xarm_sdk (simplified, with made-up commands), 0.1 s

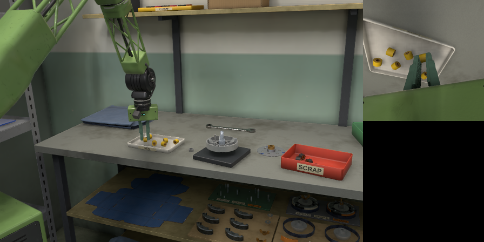R 832 204 23, 0 -1 -100, -65 76 0, 13. Base. Camera -145 -722 511, 76 58 -30, 60 -80 -4
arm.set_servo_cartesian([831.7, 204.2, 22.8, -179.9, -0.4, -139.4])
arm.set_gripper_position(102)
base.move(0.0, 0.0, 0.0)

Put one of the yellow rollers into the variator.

arm.set_servo_cartesian([832.4, 197.2, 49.8, -179.9, -0.4, -139.4])
arm.set_gripper_position(0)
base.move(-0.1, 0.0, 0.0)
